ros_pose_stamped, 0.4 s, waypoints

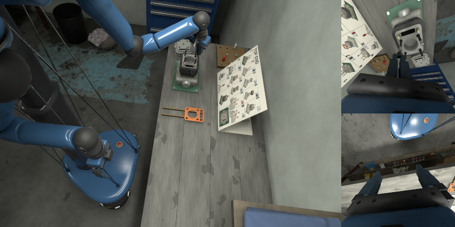R 217 -222 192, 10 0 -99, 0 100 0, 94. L 542 433 240, 14 22 -96, -88 48 -1, 10. Base. Camera 438 -465 1046, 0 52 -86, 99 13 8
right_pose: {position: {x: 0.2170, y: -0.2225, z: 0.1924}, orientation: {x: 0.000, y: 0.999, z: 0.001, w: 0.052}}
right_gripper: {position: 0.0940}
left_pose: {position: {x: 0.5420, y: 0.4325, z: 0.2401}, orientation: {x: -0.506, y: 0.852, z: 0.062, w: 0.117}}
left_gripper: {position: 0.0098}
base: {forward: 0.0000, left: 0.0000, turn_left: 0.000}

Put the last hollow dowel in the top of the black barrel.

right_pose: {position: {x: 0.2175, y: -0.2217, z: 0.1924}, orientation: {x: 0.000, y: 0.999, z: 0.000, w: 0.051}}
left_pose: {position: {x: 0.5378, y: 0.4354, z: 0.2388}, orientation: {x: -0.508, y: 0.851, z: 0.066, w: 0.112}}
left_gripper: {position: 0.0000}
